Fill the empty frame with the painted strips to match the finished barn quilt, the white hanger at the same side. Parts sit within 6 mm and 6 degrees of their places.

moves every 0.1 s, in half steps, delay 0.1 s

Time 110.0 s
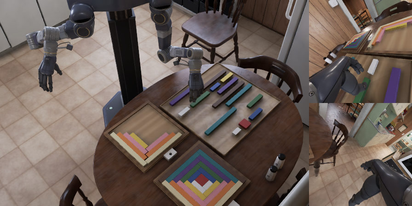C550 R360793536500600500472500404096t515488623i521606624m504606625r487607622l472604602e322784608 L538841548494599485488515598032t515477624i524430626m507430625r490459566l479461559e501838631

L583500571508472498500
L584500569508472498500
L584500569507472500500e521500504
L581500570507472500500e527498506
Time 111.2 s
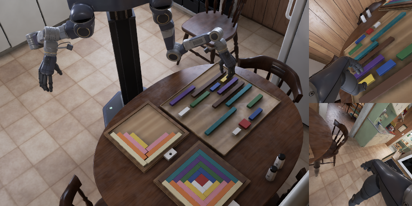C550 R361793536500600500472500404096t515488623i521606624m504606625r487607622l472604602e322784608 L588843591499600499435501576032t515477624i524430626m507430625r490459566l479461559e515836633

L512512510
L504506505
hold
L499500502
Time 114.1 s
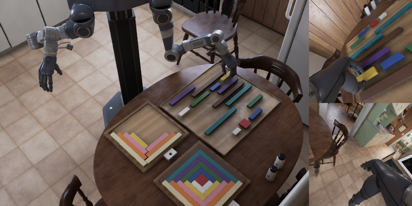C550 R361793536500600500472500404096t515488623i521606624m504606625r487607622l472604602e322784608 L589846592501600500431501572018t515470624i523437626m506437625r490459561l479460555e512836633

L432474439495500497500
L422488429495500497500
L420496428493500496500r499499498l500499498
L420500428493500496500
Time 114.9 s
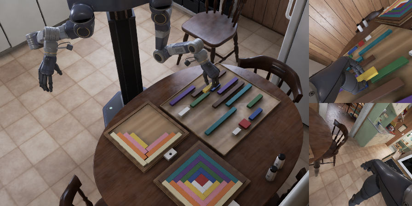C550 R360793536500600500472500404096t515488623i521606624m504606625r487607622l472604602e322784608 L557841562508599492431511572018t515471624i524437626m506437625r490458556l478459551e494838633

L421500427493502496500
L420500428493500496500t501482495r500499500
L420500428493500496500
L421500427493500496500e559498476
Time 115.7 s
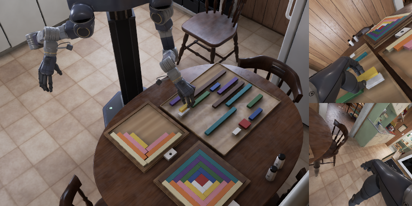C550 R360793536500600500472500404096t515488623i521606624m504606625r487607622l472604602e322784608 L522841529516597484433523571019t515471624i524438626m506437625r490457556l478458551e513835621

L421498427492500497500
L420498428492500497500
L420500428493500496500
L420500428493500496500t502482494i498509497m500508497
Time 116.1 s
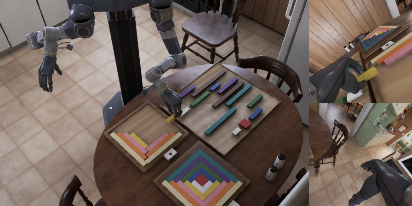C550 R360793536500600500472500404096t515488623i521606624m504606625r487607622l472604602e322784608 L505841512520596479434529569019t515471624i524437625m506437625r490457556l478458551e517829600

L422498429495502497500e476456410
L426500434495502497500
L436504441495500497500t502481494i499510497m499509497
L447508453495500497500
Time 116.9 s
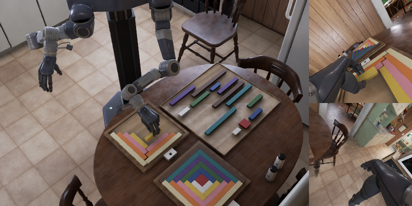C550 R360793536500600500472500404096t515488623i521606624m504606625r487607622l472604602e322784608 L481844489525593474436536568018t515470624i524437625m506437625r490457556l478458551e504817578

hold
L501500503500500500500
hold
hold
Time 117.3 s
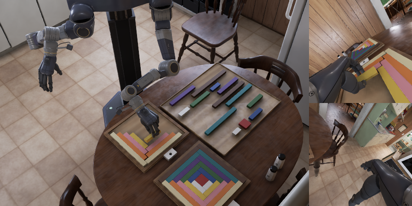C550 R360793536500600500472500404096t515488623i521606624m504606625r487607622l472604602e322784608 L480845489525593474436536568018t515470624i524437625m506437625r490457556l478458551e504817578

L503496507502498501500
L503498509501498503500
L504510505501498503500
L504522501
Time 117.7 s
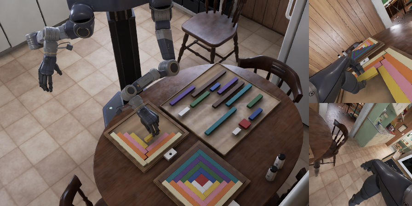C550 R360793536500600500472500404096t515488623i521606624m504606625r487607622l472604602e322784608 L481845490524594474435535567018t515470624i524437625m506437625r490457556l478458551e504818579

L504524498
L502518497t502486496i499508498m500506498
L501512498t501495499i500503499m500502499
L501506498t500501500i500499500m500499500
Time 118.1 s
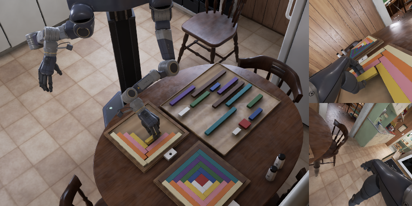C550 R360793536500600500472500404096t515488623i521606624m504606625r487607622l472604602e322784608 L481850489524594475434535567019t515471624i524437625m506437625r490457556l478458551e504818579

Lt500502500i500498500m500498500
Lt500503500i500497500m500497500
Li500497500m500497500
hold
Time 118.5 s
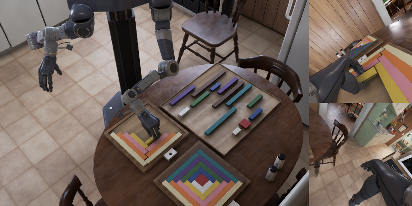C550 R360793536500600500472500404096t515488623i521606624m504606625r487607622l472604602e322784608 L481851489524594475434535567025t515474624i524434625m506434625r490457556l478458551e504818579

Li500498500m500498500r500502502l500501501
Li499498500r500501504l501502505
Ll500501504
Lr500501506l501501506
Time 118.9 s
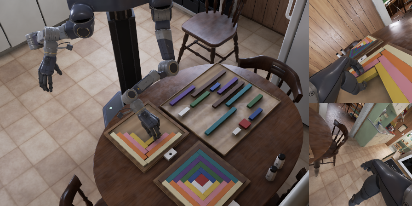C550 R360793536500600500472500404096t515488623i521606624m504606625r487607622l472604602e322784608 L481851489524594475434535567028t515475624i524432626m506431625r490459559l478460554e504818579

Lr500501505
Lr500501505l501501504
Lr500500502l500500502
Lr500500501
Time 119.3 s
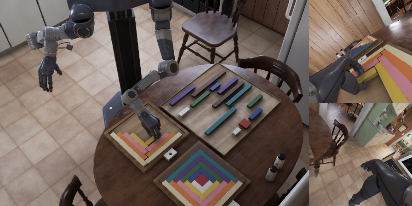C550 R360793536500600500472500404096t515488623i521606624m504606625r487607622l472604602e322784608 L481851489524594475434535567029t515475624i523431626m506431625r490460565l479461559e504818579

L506498499
L509498494
L513498492
L510500492
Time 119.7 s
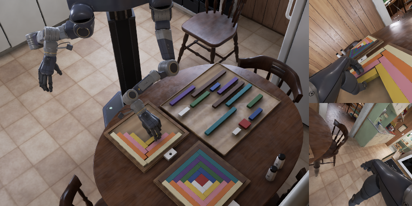C550 R360793536500600500472500404096t515488623i521606624m504606625r487607622l472604602e322784608 L483850487524594475434535567029t515475624i523431626m506431625r490460566l479461559e504818579

L508500496
hold
L502494501
L498490506
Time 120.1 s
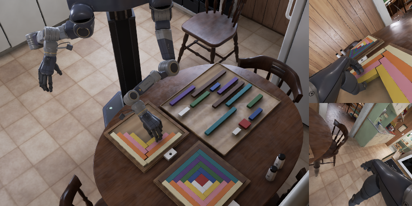C550 R360793536500600500472500404096t515488623i521606624m504606625r487607622l472604602e322784608 L483850486524594475434535567029t515476624i523431626m506431625r490460566l479461559e504817578

L497480508t500501500i500499500m500498500
L502470508
L517464518503500502500i500499500e521498502
L538464537506500506500
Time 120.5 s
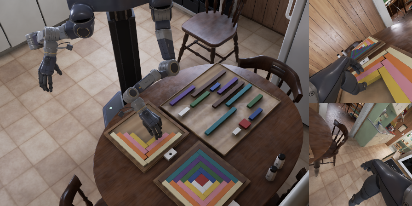C550 R360793536500600500472500404096t515488623i521606624m504606625r487607622l472604602e322784608 L484845489523594476434534567031t515476624i523430626m506430625r490460566l479461559e506817579

L556472556509500508500
L568486571512500510500
L574494577514500512500
L576496577514500512500
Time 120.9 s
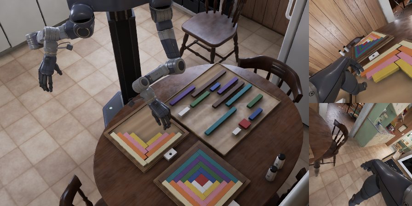C550 R360793536500600500472500404096t515488623i521606624m504606625r487607622l472604602e322784608 L498841503516597483432523570032t515476624i523430626m506429625r490460566l479461559e515824590

L576498577514500512500e530528567
L575500576514500512500
L571500573514500512500
L566502567512500510500
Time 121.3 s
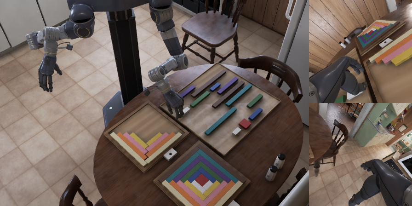C550 R360793536500600500472500404096t515488623i521606624m504606625r487607622l472604602e322784608 L513841520507600493431509572032t515476624i523430626m506429625r490460566l479461559e519830606

L555506558511502509500
L544508546509500508500
L530510531
L517512518503500502500
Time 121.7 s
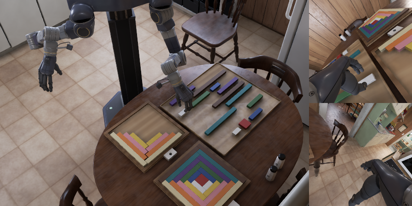C550 R360793536500600500472500404096t515488623i521606624m504606625r487607622l472604602e322784608 L523843530501600499431501572032t515476624i523430626m506429625r490460566l479461559e517833615

L509510508
hold
hold
hold
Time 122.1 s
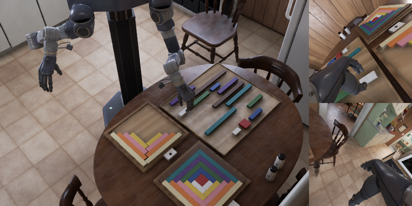C550 R360793536500600500472500404096t515488623i521606624m504606625r487607622l472604602e322784608 L524844531500600500431500572032t515476624i523430626m506429625r490460566l479461559e517834616

L500516500
L498530499500502500500
L499532502
L501526503t500495500i500505500m500504500
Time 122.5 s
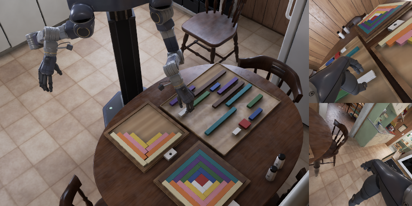C550 R360793536500600500472500404096t515488623i521606624m504606625r487607622l472604602e322784608 L523849530500600500432500573032t515476624i523430626m506429625r490460566l479461559e514835619

L502518501m500505500
L502512501t500495500i500506500m500505500
Lt500495500i500505500m500505500
Lt500496499i500502499m500502499
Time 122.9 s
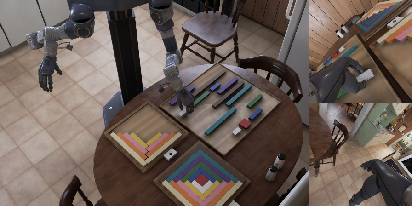C550 R360793536500600500472500404096t515488623i521606624m504606625r487607622l472604602e322784608 L523852530500600500432500573021t515472625i524436626m506435626r490460566l479461559e513835620

Lt501489497i499505498m500504498r500500498l500500498
Lt502482494i499509497m499507497r500500497l501500497
L501498503t502481494m499508497
L501490503i499511497m500509497r500500497l501499497
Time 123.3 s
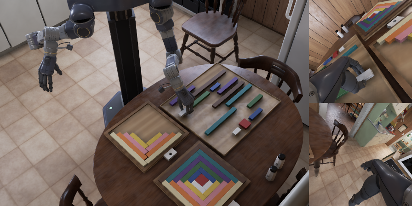C550 R360793536500600500472500404096t515488623i521606624m504606625r487607622l472604602e322784608 L523852530500600500432500573019t515469624i524436625m506435625r490460563l479461557e513835620

L499478502r500500497e517496489
L495464497497506501500t502482494l500500498e524492482
L488454492497512501500r500500497l500500498
L475460484494522501500
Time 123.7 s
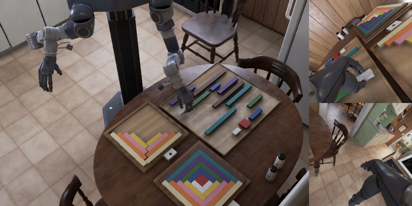C550 R360793536500600500472500404096t515488623i521606624m504606625r487607622l472604602e322784608 L522845529500600499435501576018t515470624i524436625m507436625r490460560l479460554e517834617

L465474477493530500500r500499497l500499498
L459486475490534501500
L457492474490534501500
L460496474490534501500r499499499l500499499
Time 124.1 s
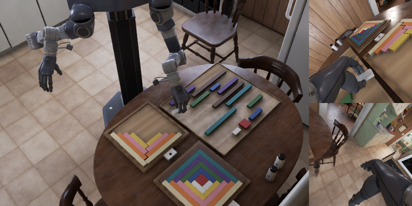C550 R360793536500600500472500404096t515488623i521606624m504606625r487607622l472604602e322784608 L513841523499600493455506589018t515470624i524436625m507436625r490459557l479459552e518833615

L460498474490534501500
L462498475490534501500
L460498474490534501500r500498499
L461498472490534501500
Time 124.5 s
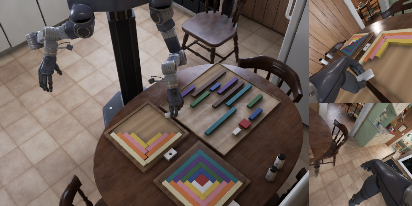C550 R360793536500600500472500404096t515488623i521606624m504606625r487607622l472604602e322784608 L504841517496599487480512597018t515470624i524436625m507436625r490458556l478458551e519833615

L460500474490536501500
L462500475490536501500e518490490
L462498475491534503500
L463498473491534503500
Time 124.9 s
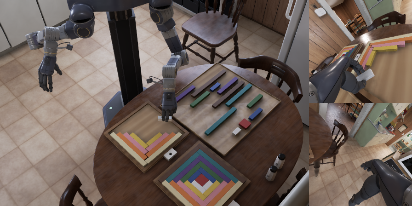C550 R360793536500600500472500404096t515488623i521606624m504606625r487607622l472604602e322784608 L495841510492598482506519598018t515470624i524436625m507436625r490457556l478458551e522831612

L460500474490534501500
L460500474490534501500
L460500474490534501500
L460500474490534501500
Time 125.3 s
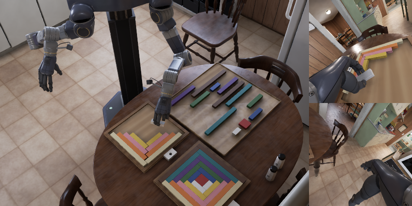C550 R360793536500600500472500404096t515488623i521606624m504606625r487607622l472604602e322784608 L486841504486597478531525592018t515470624i524436625m507436625r490457556l478458551e526828606

L461500472490534501500
L461500472492536502500
L462502475492534502500
L465504477490530501500
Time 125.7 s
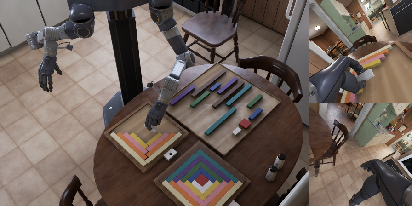C550 R360793536500600500472500404096t515488623i521606624m504606625r487607622l472604602e322784608 L477842497480595476554531579018t515470624i524436625m507436625r490457556l478458551e529823598

L468504479492528502500
L475506484493524503500
L482508488494518501500
L488510492496510499500
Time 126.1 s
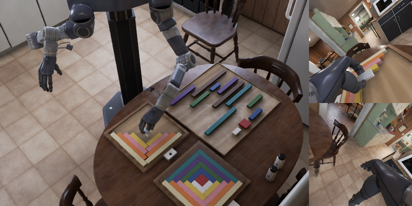C550 R360793536500600500472500404096t515488623i521606624m504606625r487607622l472604602e322784608 L471843493475594476566535566018t515470624i524436625m507436625r490457556l478458551e529819592

L495508497497506501500e501494491
L500504500
L502502501t503481494
L501500503
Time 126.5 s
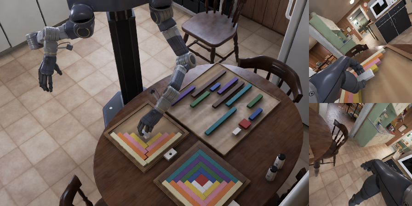C550 R360793536500600500472500404096t515488623i521606624m504606625r487607622l472604602e322784608 L470845492474593475568536564018t515470624i524436625m507436625r490457556l478458551e529819591

hold
L502500501
L501512498501498498500
L499522494
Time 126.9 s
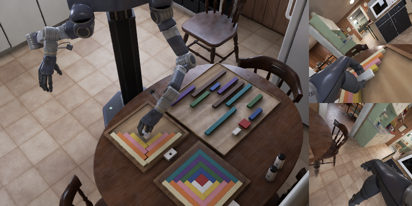C550 R360793536500600500472500404096t515488623i521606624m504606625r487607622l472604602e322784608 L470846492474594476568535564018t515470624i524436625m507436625r490457556l478458551e528819591

L497524493
L499518494t502486496i498508498m499507498
L501512496t501495499i499503499m500502499
L501506498t500501500i500499500m500499500
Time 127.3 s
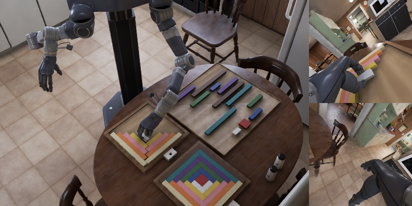C550 R360793536500600500472500404096t515488623i521606624m504606625r487607622l472604602e322784608 L469851490475594476568535565019t516470624i524436626m507436625r490457556l478458551e527819590

Lt500502500i501498500m500498500
Lt500503500i500497500m500497500
Li500497500m500497500
Lt500502500r500501501l500500501
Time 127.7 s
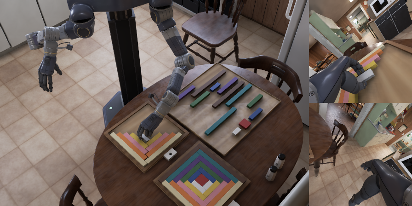C550 R360793536500600500472500404096t515488623i521606624m504606625r487607622l472604602e322784608 L469851490475594476568535565026t515473624i524433626m507433625r490457556l478458551e527819590

Lr500502503
Lr500501503l501503503
L500500500r500502506l500501503
L495500497t500501500r500501505l501502504
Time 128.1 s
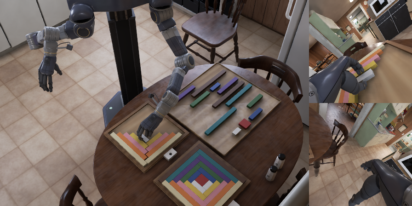C550 R360793536500600500472500404096t515488623i521606624m504606625r487607622l472604602e322784608 L469851490475594476568535565028t515474624i524432626m507432625r490459560l478460554e527819590

L491498492r500500504l501501505
L491496492r500500502
L494498494r500500502l500500502
L497498498
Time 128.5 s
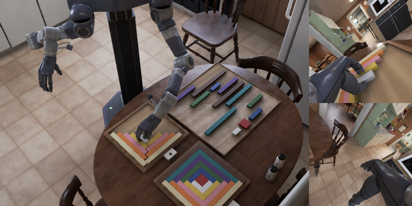C550 R360793536500600500472500404096t515488623i521606624m504606625r487607622l472604602e322784608 L467851488475594476568535565029t515475624i524432626m507431625r490459564l479461559e526818587

Lr500500502
L502492504t500499500
L506486506t500501500i499498500m499498500
L507474507500498500500
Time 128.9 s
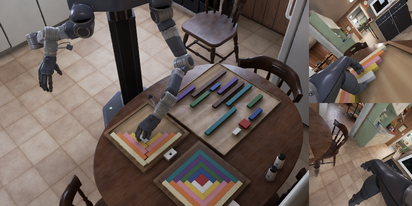C550 R360793536500600500472500404096t515488623i521606624m504606625r487607622l472604602e322784608 L467849488475594476568535565030t515476624i524431626m507431625r490459566l479461559e526818588

L511464505502496501500l500500501
L536462504503488499500
L566466505506476499500
L585478508507468500500e530500527
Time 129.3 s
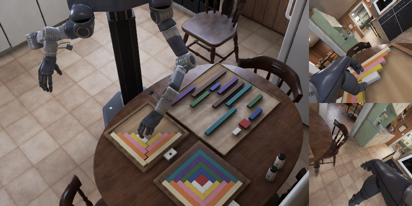C550 R360793536500600500472500404096t515488623i521606624m504606625r487607622l472604602e322784608 L475842489478594476561533572032t515477624i523430626m506430625r490459566l478461560e530817590

L595490508509466501500e528502530
L598496507509464501500e522506529
L597498506510464499500
L597498506510464499500
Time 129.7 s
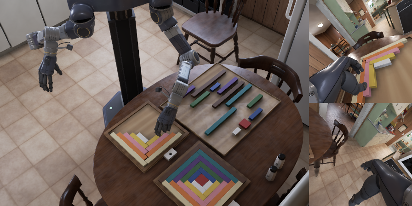C550 R360793536500600500472500404096t515488623i521606624m504606625r487607622l472604602e322784608 L496841490483596477539528588032t515477624i523430626m506430625r490459566l478461560e535819597

L598498507510464499500
L598498507508464498500
L598500507508464498500
L598500507510464499500e517490507
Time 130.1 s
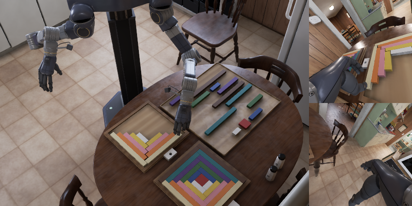C550 R360793536500600500472500404096t515488623i521606624m504606625r487607622l472604602e322784608 L518841491490597480514521597032t515477624i523430626m506430625r490459566l478461560e537819600

L598498507510466499500
L598496504508466498500
L597498506508464498500
L597498506510464499500
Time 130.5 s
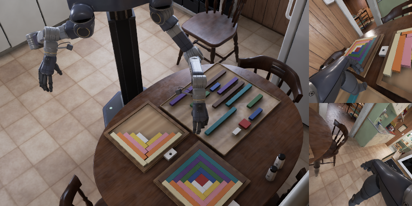C550 R361793536500600500472500404096t515488623i521606624m504606625r487607622l472604602e322784608 L540841493495599485487514598032t515477624i523430626m506430625r490459566l478461560e540816601

L598500507510464499500
L598498504508464498500e520476487
L598498504508464498500e522472485
L598498507508464498500e518470480
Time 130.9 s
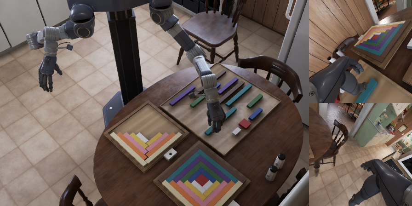C550 R361793536500600500472500404096t515488623i521606624m504606625r487607622l472604602e322784608 L562841494498600491461507592032t515477624i523430626m506430625r490459566l478461560e545811598

L597498506507464500500e515466477
L589500506507466500500
L580502505508470498500
L564506504507476497500
